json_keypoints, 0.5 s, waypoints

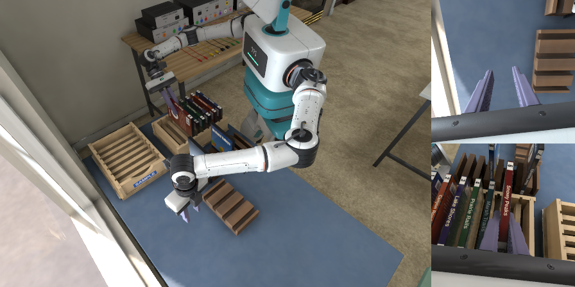R 473 -54 935, -28 63 -72, 92 40 0, 14. L 538 440 928, 0 0 -100, -85 -52 0, 38. Base. Camera 565 794 1693, -20 -61 -77, -95 32 -1
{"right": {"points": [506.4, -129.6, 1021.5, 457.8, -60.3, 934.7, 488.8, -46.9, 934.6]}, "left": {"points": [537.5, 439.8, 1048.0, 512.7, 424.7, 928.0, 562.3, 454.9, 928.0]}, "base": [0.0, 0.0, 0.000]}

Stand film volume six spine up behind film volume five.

{"right": {"points": [508.1, -134.0, 995.6, 460.9, -62.0, 910.7, 488.2, -50.2, 910.7]}, "left": {"points": [537.9, 439.6, 1048.5, 512.7, 424.8, 928.6, 562.2, 455.2, 928.5]}, "base": [0.1, 0.0, 0.000]}
